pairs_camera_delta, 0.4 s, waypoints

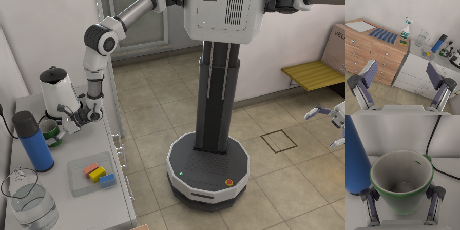R -527 85 1183, -89 46 -5, -37 -64 67, 75. L 434 46 830, -88 41 -24, -47 -76 45, 96. Camera 883, -1 -77 -64

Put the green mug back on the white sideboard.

R: position x=-3 y=+13 z=+9 rotation rx=-3.4 ry=+1.1 rz=-0.4 grip=-10 | L: position x=+0 y=+0 z=+0 rotation rx=-0.1 ry=+0.0 rz=+0.0
